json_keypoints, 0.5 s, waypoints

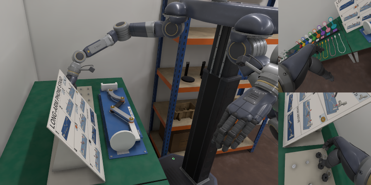R 616 -312 62, -1 0 -100, 81 59 0, 40, tips 15 21 124, 24 76 126, 6 75 125, -10 40 66, -21 39 59. L 338 398 279, 0 0 -100, -100 0 0, 96, tips 15 12 123, 21 -106 124, 4 -106 125, -13 -107 122, -28 -104 102. Base. Camera 781 629 613, -47 -75 -47, -87 50 6
{"right": {"points": [616.9, -312.3, 182.0, 591.8, -329.9, 62.1, 640.6, -294.7, 61.8], "thumb": [14.9, 20.5, 123.9], "index": [23.5, 76.0, 125.6], "middle": [6.0, 75.3, 125.0], "ring": [-9.8, 40.2, 65.6], "little": [-21.1, 39.3, 58.8]}, "left": {"points": [337.9, 397.3, 399.1, 279.6, 397.4, 279.3, 395.6, 397.7, 279.0], "thumb": [15.1, 12.0, 123.1], "index": [21.1, -105.7, 124.2], "middle": [4.0, -106.2, 125.3], "ring": [-12.5, -106.9, 121.5], "little": [-28.1, -104.4, 102.2]}, "base": [0.0, 0.0, 0.000]}

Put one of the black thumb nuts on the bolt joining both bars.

{"right": {"points": [617.4, -311.2, 176.7, 593.0, -327.8, 56.7, 641.5, -293.8, 56.8], "thumb": [15.1, 19.6, 124.1], "index": [23.5, 74.3, 125.0], "middle": [6.0, 74.3, 125.0], "ring": [-9.8, 40.3, 66.1], "little": [-21.4, 39.4, 59.6]}, "left": {"points": [337.8, 397.1, 399.2, 279.4, 397.3, 279.4, 395.4, 397.6, 279.0]}, "base": [0.2, -0.1, 0.000]}
